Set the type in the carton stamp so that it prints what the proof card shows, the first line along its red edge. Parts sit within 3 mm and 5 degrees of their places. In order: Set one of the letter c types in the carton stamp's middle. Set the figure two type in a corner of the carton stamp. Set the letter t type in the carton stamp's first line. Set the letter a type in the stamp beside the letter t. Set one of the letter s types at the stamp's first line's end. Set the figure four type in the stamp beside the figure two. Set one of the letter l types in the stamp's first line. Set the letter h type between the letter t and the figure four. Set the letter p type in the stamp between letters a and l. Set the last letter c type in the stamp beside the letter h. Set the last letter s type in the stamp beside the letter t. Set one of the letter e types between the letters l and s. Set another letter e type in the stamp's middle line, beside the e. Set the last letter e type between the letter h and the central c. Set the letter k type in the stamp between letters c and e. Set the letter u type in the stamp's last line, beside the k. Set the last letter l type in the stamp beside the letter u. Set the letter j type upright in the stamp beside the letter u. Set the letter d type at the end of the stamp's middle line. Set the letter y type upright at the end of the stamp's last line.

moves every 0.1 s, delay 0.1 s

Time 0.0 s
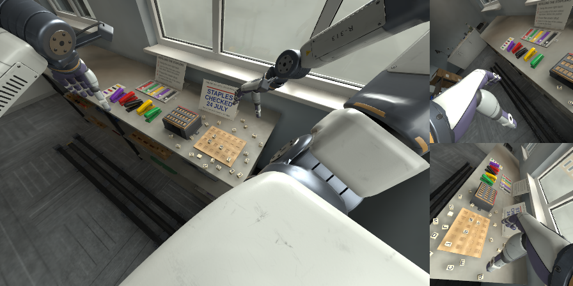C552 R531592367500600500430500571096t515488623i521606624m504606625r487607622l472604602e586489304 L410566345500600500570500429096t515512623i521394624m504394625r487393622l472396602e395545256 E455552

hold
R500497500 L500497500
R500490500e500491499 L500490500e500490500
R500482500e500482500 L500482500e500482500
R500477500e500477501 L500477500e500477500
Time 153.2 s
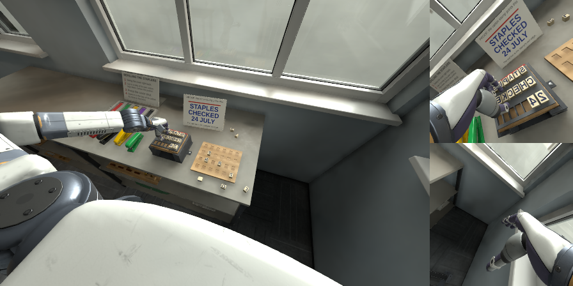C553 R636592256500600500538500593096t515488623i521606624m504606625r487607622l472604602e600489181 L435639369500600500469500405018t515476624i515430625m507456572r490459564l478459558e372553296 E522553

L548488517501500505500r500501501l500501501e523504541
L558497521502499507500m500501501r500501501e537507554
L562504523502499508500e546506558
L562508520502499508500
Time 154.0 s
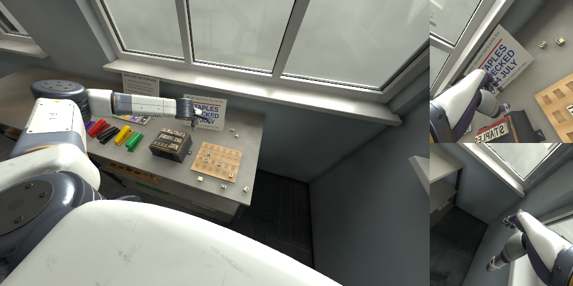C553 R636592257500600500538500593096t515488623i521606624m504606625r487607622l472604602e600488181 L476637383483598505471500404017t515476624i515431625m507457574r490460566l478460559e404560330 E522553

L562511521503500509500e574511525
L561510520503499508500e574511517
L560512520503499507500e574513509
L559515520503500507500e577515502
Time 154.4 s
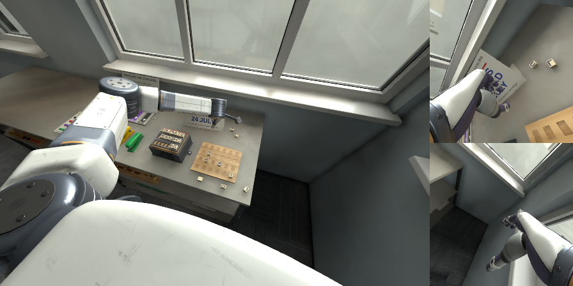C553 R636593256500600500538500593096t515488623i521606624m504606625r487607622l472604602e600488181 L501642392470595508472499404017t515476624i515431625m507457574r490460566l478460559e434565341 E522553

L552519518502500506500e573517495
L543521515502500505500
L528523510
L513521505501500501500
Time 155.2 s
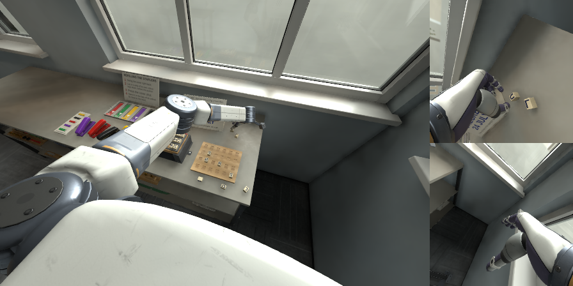C553 R636592256500600500538500593096t515488623i521606624m504606625r487607622l472604602e600489181 L527655401461591511473500404017t515476624i515431625m507457574r490460566l478460559e471576336 E522553

hold
L500505500t500497500i500501500
L500510500t501494499i501505499m500500498r500500498l501500499
L501515500t500498500i500501500m499500500r499500500l501500500
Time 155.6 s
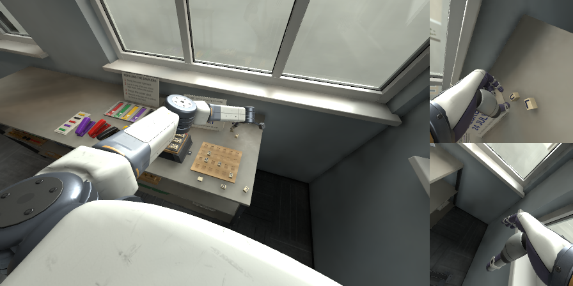C553 R636593257500600500538500593096t515488623i521606624m504606625r487607622l472604602e600489181 L526656401461591511473500404016t515475624i515431625m507457574r490460566l478460559e471576336 E522553

L500516500t500495499i500504499m500500499r500500499l500500499
L500515500t500499500i500499500m500500501r500500501l500500501
L500511500t500496499i500503499m500500499r500500499l500500499
Lt500501500i500499500m500500501r500500501l500500501
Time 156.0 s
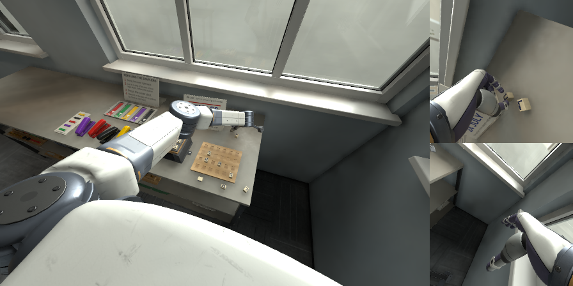C553 R636593257500600500538500593096t515488623i521606624m504606625r487607622l472604602e600489181 L526662401461591511473500404009t515470624i515434624m507457573r490460565l479460559e474580334 E522553

Lt500497499i500503500m500500499r500500499l500500499
Lm500500497r500500497l500500497
Ll501500497
Lt500504501i500497501m500500503r500500502l501501502
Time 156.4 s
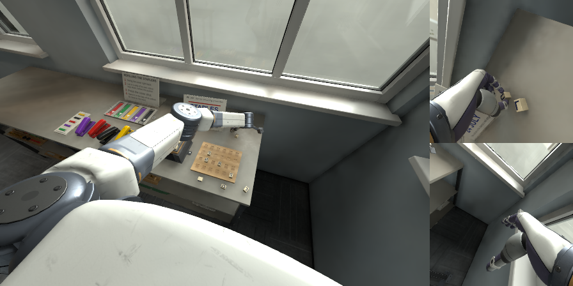C553 R636592256500600500538500593096t515488623i521606624m504606625r487607622l472604602e600489181 L527663401461591511473500404007t515468623i515436624m507457572r490460564l478460558e474581333 E522553

Lt500500501i500501501
Lt500499501i500502501l500500503
Lt500497501i500504500
Lt499497501i500505500
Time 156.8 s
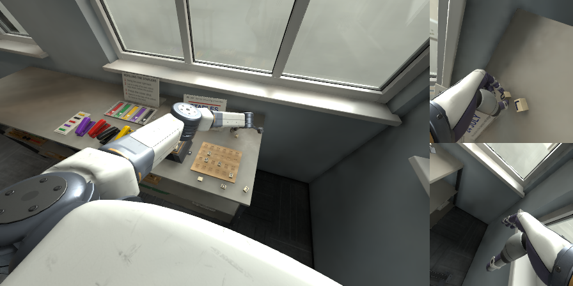C553 R636592256500600500538500593096t515488623i521606624m504606625r487607622l472604602e600489181 L526663401461591511473500404007t515468624i516436626m507457574r490460566l479461559e474581333 E522553

Lt499496500i500506500
Lt500498499i500503499
Lt501494498i501505498m500500498r500500498l500500498
Lm500500497r500500497
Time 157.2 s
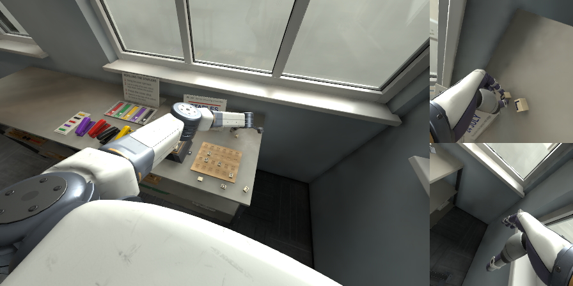C553 R636592257500600500538500593096t515488623i521606624m504606625r487607622l472604602e600489181 L526663401461591511473500404004t514467625i515439626m507457575r490460566l479461560e474581333 E522553

L499499499500499500500t501492498i501506498m500500497r500500497l501500497
L495492498500498500500m500500497r500500497
L488483495500495500500m500500497r500500497l501499498
L472477489500490500500m500500497l500500498e469480516
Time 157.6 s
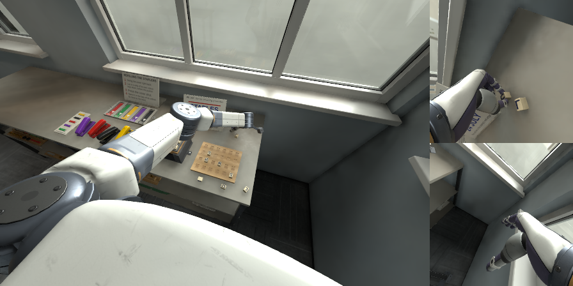C553 R636593256500600500538500593096t515488623i521606624m504606625r487607622l472604602e600489181 L526662400461591510474500403003t515466624i516439625m507457571r490460563l479461557e473580334 E522553

L457475482500484500500
L446475479500479500500m500500497r500499498l500499498
L443476477499475500500
L441477476499472501500
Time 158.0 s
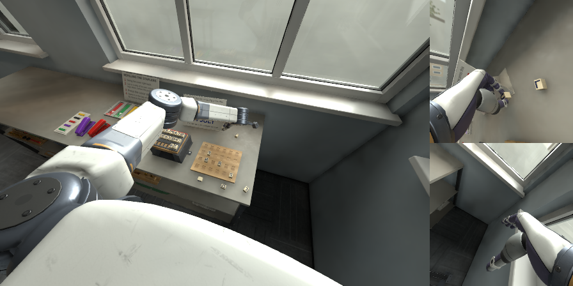C553 R636592257500600500538500593096t515488623i521606624m504606625r487607622l472604602e600489181 L510652394460592503494501400003t515466624i516439625m507457568r490460560l479460555e457573340 E522553

L441477476499471501500e459488502
L440478476499469501500e459489499
L439477476499468501500e460490497
L439477476498468501500e459492494
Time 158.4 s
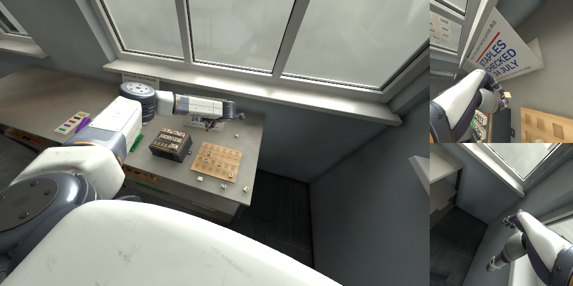C553 R636592256500600500538500593096t515488623i521606624m504606625r487607622l472604602e600489181 L486642384462592487534501406003t515466624i516439625m507457566r490459559l479459554e439568341 E522553

L439477476499468500500e456491491
L440479476499470500500e456478490
L438480475499470501500e460467490
L439483475499472501500e461463487
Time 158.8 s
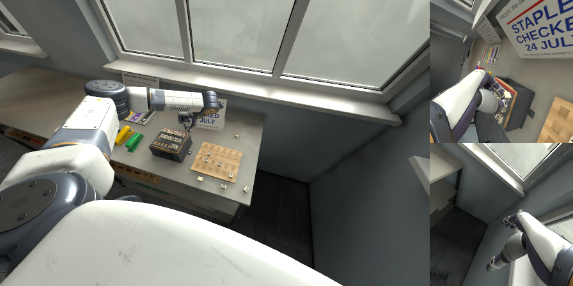C553 R636592256500600500538500593096t515488623i521606624m504606625r487607622l472604602e600489181 L461633373472592472571500430003t515466624i516439625m507457566r490459559l479459554e420562337 E522553

L440489475499474500500e460475482
L448503478499479500500
L459516483498484500500
L476522490499490500500
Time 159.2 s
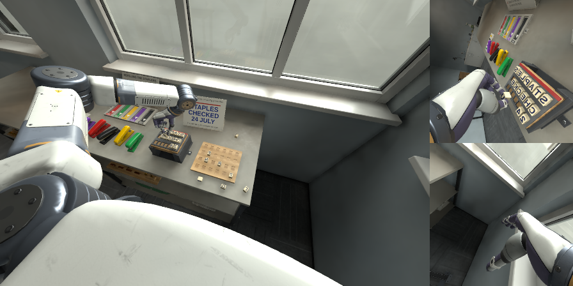C553 R636592257500600500538500593096t515488623i521606624m504606625r487607622l472604602e600489181 L438629363484592464591500459003t515466624i516439625m507457566r490459559l479459554e404553331 E522553

L490520497499494501500
L499512500
L501505500500499500500
L500500500
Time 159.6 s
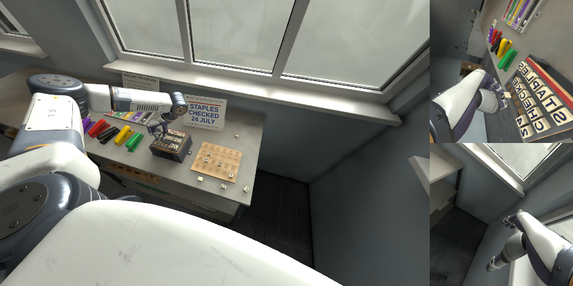C553 R636592256500600500538500593096t515488623i521606624m504606625r487607622l472604602e600489181 L432637360487591461595500468003t515466624i516439625m507457566r490459559l479459554e402556329 E522553

hold
hold
hold
L501505500500499500500t502493498m500499500r500499500
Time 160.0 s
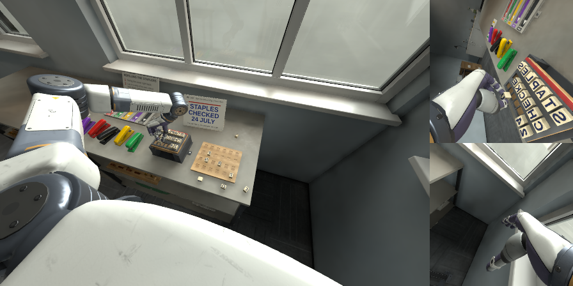C553 R636592257500600500538500593096t515488623i521606624m504606625r487607622l472604602e600489181 L432637360487591461595500469003t515466624i516439625m507457566r490459559l479459554e401556329 E522553

L501509500
L500510500500499500500
L499507500
L500505500
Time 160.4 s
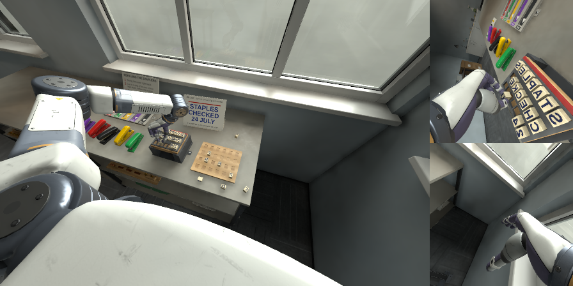C553 R636592257500600500538500593096t515488623i521606624m504606625r487607622l472604602e600489181 L432640360488591461595500470004t516466624i516439625m507456566r490458559l479459554e402557329 E522553

L500504500
L500505500
L500506500
hold
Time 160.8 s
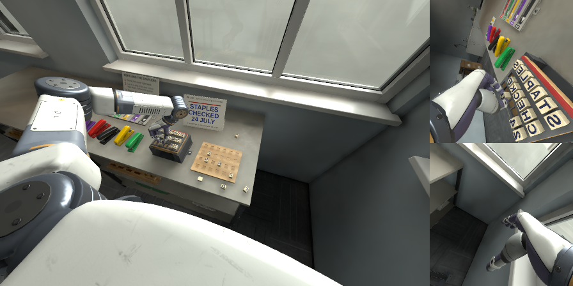C553 R636592257500600500538500593096t515488623i521606624m504606625r487607622l472604602e600489181 L432642360488591461595500470004t515466624i516439625m507456566r490458559l479459554e403558329 E522553

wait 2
Lt501495499i501505499
Lt500498500i500502500
Lt500501500i500499500
L500500500t500503500i500497500
Lt500504500i500496500
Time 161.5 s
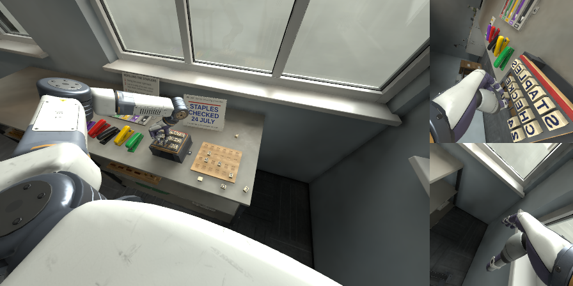C553 R636592256500600500538500593096t515488623i521606624m504606625r487607622l472604602e600489181 L432643360488591461595500470005t515467625i516438626m507456566r490458559l479459554e403558329 E522553

hold
Lt500503500m500500502r500500502l500500502
Lm500501505l500502503
Ll500502503
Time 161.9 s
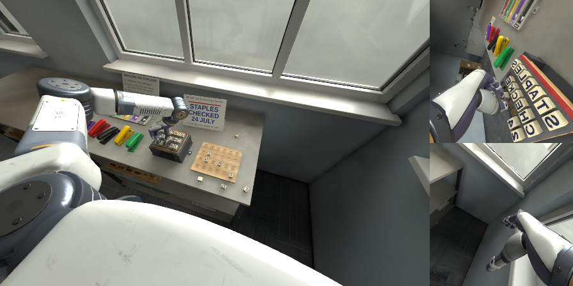C553 R636592256500600500538500593096t515488623i521606624m504606625r487607622l472604602e600489181 L432643360488591461595500470011t515471625i516435626m507456567r490458560l479459554e403558329 E522553

Lm499500505r500500502l501501503
Lm499500502l500500502
Lm500500502r499500502l500500502
L500497500r499500502
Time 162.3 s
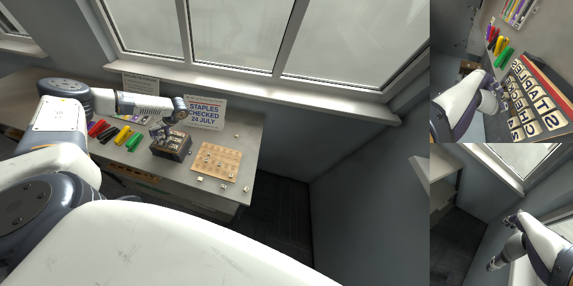C553 R636592256500600500538500593096t515488623i521606624m504606625r487607622l472604602e600489181 L432643360488591461595500470012t515472625i516434626m506456573r490459563l479461558e403558329 E522553

L501488500500501500500m500500501
L505479502501503500500r500500502
L524478507502510499500r500501501e508489506
L545483512504518499500e524492515
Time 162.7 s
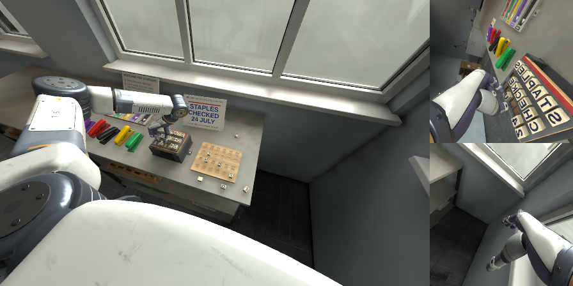C553 R636592256500600500538500593096t515488623i521606624m504606625r487607622l472604602e600489181 L433638361487592462595500468012t515472625i516434626m506457574r490459565l478461559e402557329 E522553

L560493515505525498500r500501501e533495519
L565501517505529497500e538499519
L564506517506532495500e537502516
L564507517506534493500e531500512
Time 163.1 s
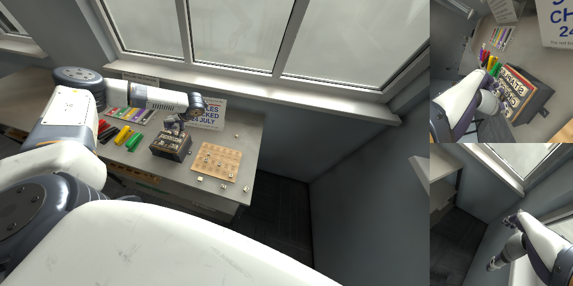C553 R636593256500600500538500593096t515488623i521606624m504606625r487607622l472604602e600489181 L454635367480594473580500440012t515472625i516434626m506457574r490460566l478461559e414555336 E522553

L564509517505536492500e527502509
L564509517505537492500e524503507
L564510517504537491500e523503506
L563510518503537491500e518504504
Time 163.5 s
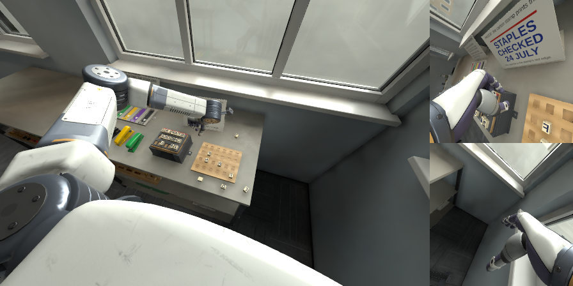C553 R636593257500600500538500593096t515488623i521606624m504606625r487607622l472604602e601489181 L481639375480597491541500409012t515472625i516434626m506457574r490460566l478461559e427556340 E522553

L562509519502536491500e517505503
L563510518500536490500e520508503
L562514518499533491500e525510503
L560516519499530492500e529512502
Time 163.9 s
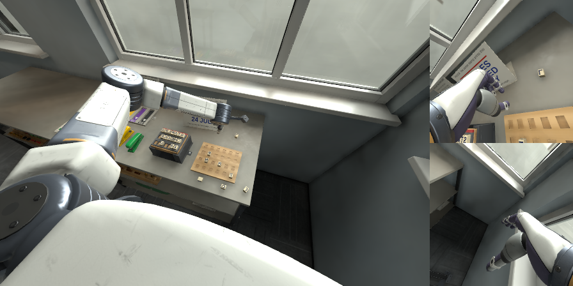C553 R636593256500600500538500593096t515488623i521606624m504606625r487607622l472604602e600489181 L507643382489599500490499401012t515472625i516434626m506457574r490460566l478461559e436558342 E522553

L551519517499524493500e532515501
L540522513499518494500
L523522508499511496500
L509520504500506498500
